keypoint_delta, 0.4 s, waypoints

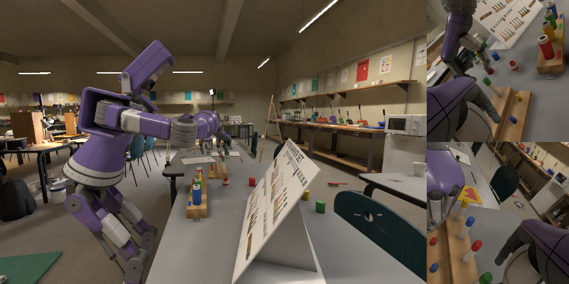R 51 222 1036, 0 100 0, 66 0 75, 18, tips 15 24 124, 15 70 126, 6 44 74, -10 40 66. L -53 238 1143, 0 100 0, -71 0 71, 17, tips 15 -24 125, 15 -69 125, 7 -43 74, -10 -40 66. Base. Camera 1181, 0 15 99, 100 1 0

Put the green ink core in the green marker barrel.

R500507500497500496503500503t500500500i500500500m500500500r500500500 L500500500496500503503500497t500501500i499500500m500500500r500500499
